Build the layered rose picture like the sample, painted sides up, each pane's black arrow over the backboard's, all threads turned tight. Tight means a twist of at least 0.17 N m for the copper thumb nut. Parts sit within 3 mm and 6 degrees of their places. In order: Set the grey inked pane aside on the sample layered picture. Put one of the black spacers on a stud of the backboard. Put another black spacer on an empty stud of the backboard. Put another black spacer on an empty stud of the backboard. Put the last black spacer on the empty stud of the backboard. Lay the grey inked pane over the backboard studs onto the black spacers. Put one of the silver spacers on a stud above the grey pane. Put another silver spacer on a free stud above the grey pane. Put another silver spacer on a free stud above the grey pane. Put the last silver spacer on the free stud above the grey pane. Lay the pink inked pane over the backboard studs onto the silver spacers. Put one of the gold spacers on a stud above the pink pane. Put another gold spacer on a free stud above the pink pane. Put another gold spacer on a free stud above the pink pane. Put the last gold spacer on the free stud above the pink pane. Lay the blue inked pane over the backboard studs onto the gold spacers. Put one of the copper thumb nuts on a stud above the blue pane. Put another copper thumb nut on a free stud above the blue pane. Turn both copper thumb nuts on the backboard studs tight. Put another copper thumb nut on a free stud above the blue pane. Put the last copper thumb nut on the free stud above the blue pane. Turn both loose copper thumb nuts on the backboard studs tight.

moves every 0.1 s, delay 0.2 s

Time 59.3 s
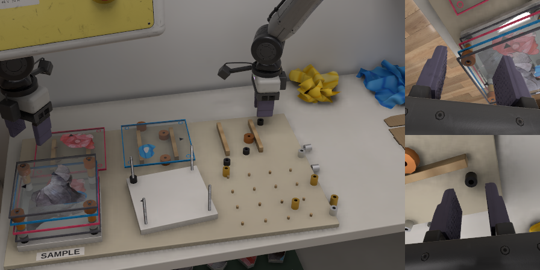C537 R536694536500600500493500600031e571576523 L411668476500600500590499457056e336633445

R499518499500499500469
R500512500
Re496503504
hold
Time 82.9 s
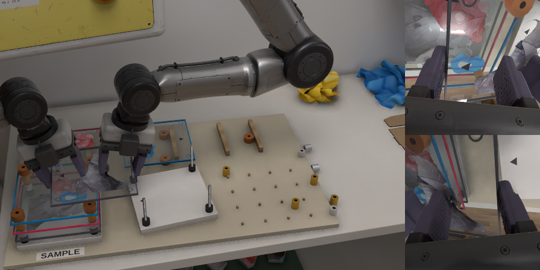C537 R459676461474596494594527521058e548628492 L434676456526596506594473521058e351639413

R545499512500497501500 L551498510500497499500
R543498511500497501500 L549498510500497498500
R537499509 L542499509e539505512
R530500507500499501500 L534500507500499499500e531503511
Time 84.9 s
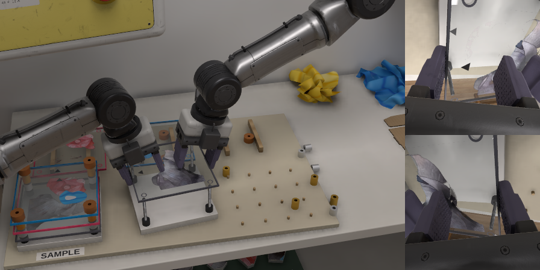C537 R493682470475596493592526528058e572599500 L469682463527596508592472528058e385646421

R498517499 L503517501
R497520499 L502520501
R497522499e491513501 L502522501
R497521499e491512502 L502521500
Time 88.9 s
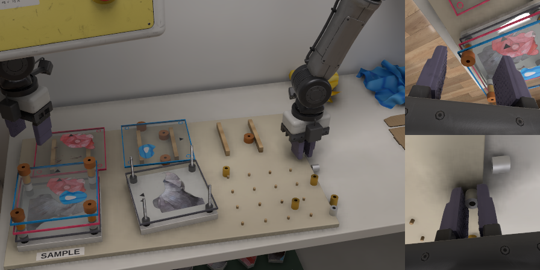C537 R556701504500600500594500533015e579577505 L411668476501600500590500457056e338634443

hold
R499490500
R497479500
R488468497
R475465493500498500500
R460472488500496500500
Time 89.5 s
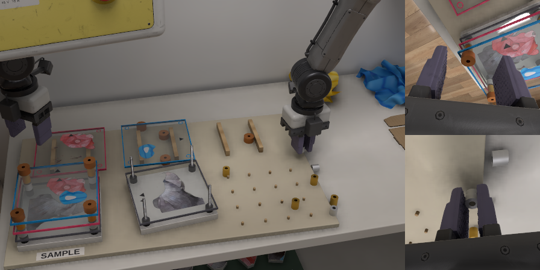C537 R555696504500600500594500533014e580573505 L411668476501600500590500457056e338634443

R449483486500494500500
R444490484500492500500
R443491484500491500500
R445491484500490500500e489531507
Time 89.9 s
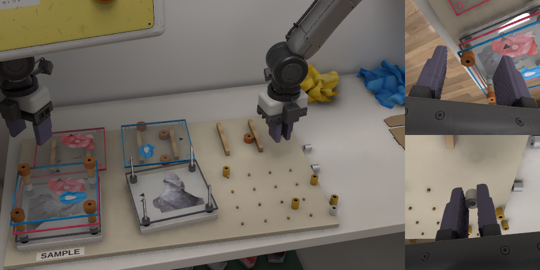C537 R538685499500600500592500539014e581569505 L411668476500600500590500457056e338634443

R445491484500489500500
R445491484500488500500
R445491483500489500500
R444490484500489500500
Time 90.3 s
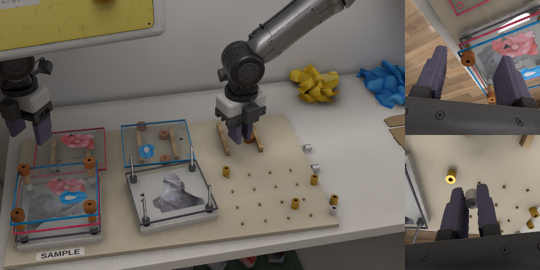C537 R515682493500600500585500552014e577581508 L411668477500600500590500457056e338634443

R444490484500489500500
R445491484500489500500
R445491484500489500500e458550505
R445491484500490501500e452548505
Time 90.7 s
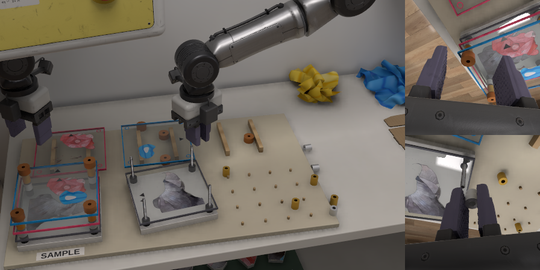C537 R493678486501600500576499565014e567600509 L411668476500600500590500457056e338634443

R446491485500492500500e449545503
R454492486499494500500e453537500
R463495489499496500500
R475502493
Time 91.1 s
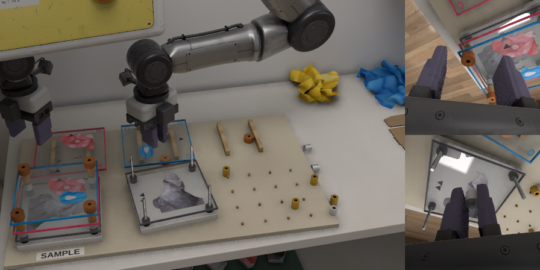C537 R471674480500600500567500574014e549620511 L411668476500600500590500457056e338634443

R484507496
R492507498
hold
hold
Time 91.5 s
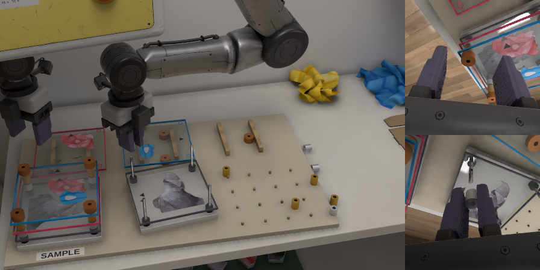C537 R461675477500600500565500576014e536629510 L411668476500600500590500457056e338634443

hold
hold
R500505500
R501510500
R501510500
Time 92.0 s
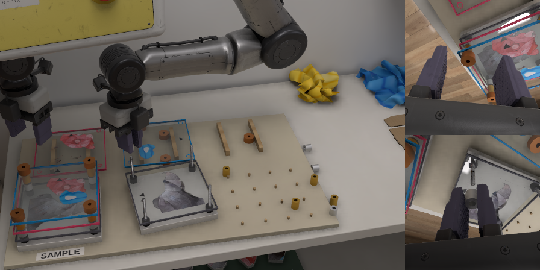C537 R461676477500600500565500576014e536629509 L411668476501600500590500457056e338634443

R501507500
R500506500
R500507500
R500510500
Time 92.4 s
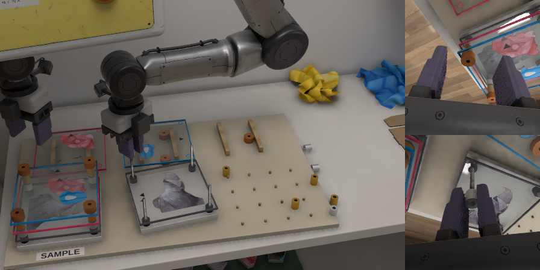C537 R461679477500600500565500576014e536629509 L411668476500600500590500457056e338634443

R500514500
R500521500
R500525499e497502499
R500523500
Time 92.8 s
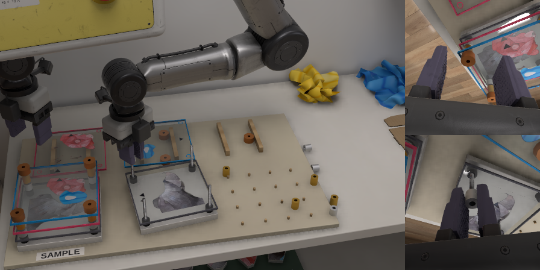C537 R461684477500600500565500576014e536630508 L411668476500600500590500457056e338634443

R500518501501500500514
R500510500
R500504499
R500501500
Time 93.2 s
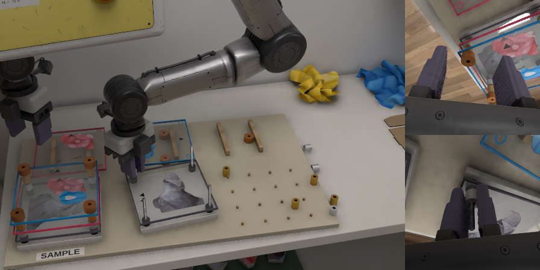C537 R461693477500600500565500576014e535631507 L411668476500600500590500457056e338634443

hold
hold
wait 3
R500489500
R501478500
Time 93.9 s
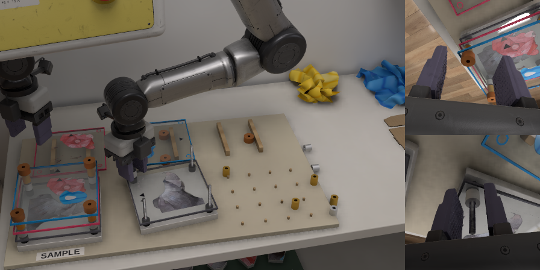C537 R461693477500600500565500576028e535631507 L411668476501600500590500457056e338634443

R507464503
R516460506499501500503
R532470511496509497500e531476509
R547487515493519493500e542467506
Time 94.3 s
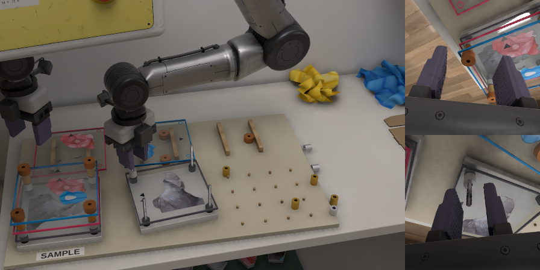C537 R462683478500600500565500576028e537629508 L411668476500600500590500457056e338634443

R556500518490527491500e548460502
R556505517487532491500e548455500
R555507516484537492500e545450500
R554507516482540493500
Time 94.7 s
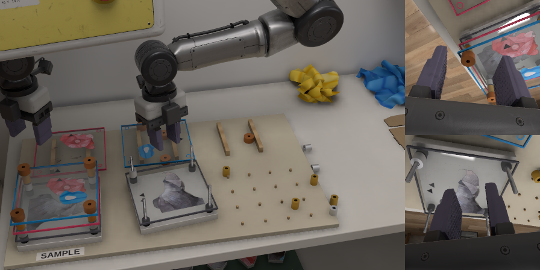C537 R481678484507599488584500555031e552617510 L411668476501600500590499457056e338634442

R554507516480542496500
R552506516479543499500
R546505515480541502500
R540504515482537504500
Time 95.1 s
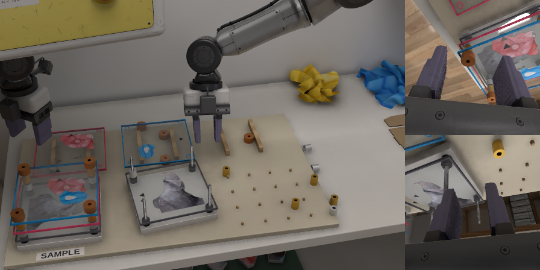C537 R503681490500591459600500501031e570596509 L411668476501600500590500457056e338634442

R536504514484535506500
R535504515486533507500e511481489
R535504514487532508500e509490485
R536503515488531510500e508497482
